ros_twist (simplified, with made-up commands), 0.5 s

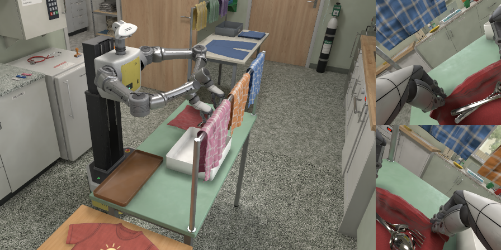R 681 -82 882, 8 5 -100, 100 0 8, 0, tips 17 42 136, 28 54 136, 6 56 135, -11 51 132. L 679 121 884, 8 -5 -100, -100 -1 -8, 0, tips 18 -45 135, 27 -55 136, 6 -55 135, -11 -52 132. Base. Camera 1199 -1655 1847, -32 80 -51, 92 40 4

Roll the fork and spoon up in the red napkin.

right_twist: {linear: {x: -0.057, y: 0.000, z: 0.011}, angular: {x: 0.01, y: -0.33, z: -0.01}}
right_gripper: {position: 0.000}
right_thumb: {thumb_x: 0.000, thumb_y: 0.000, thumb_z: 0.000}
right_index: {index_x: 0.000, index_y: 0.000, index_z: 0.000}
right_middle: {middle_x: 0.000, middle_y: 0.000, middle_z: 0.000}
right_ring: {ring_x: 0.000, ring_y: 0.000, ring_z: 0.000}
left_twist: {linear: {x: -0.057, y: 0.002, z: 0.011}, angular: {x: 0.00, y: -0.33, z: 0.01}}
left_gripper: {position: 0.000}
left_thumb: {thumb_x: 0.000, thumb_y: 0.000, thumb_z: 0.000}
left_index: {index_x: 0.000, index_y: 0.000, index_z: 0.000}
left_middle: {middle_x: 0.000, middle_y: 0.000, middle_z: 0.000}
left_ring: {ring_x: 0.000, ring_y: 0.000, ring_z: 0.000}
cmd_vel: {linear: {x: 0.000, y: 0.000}, angular: {z: 0.000}}
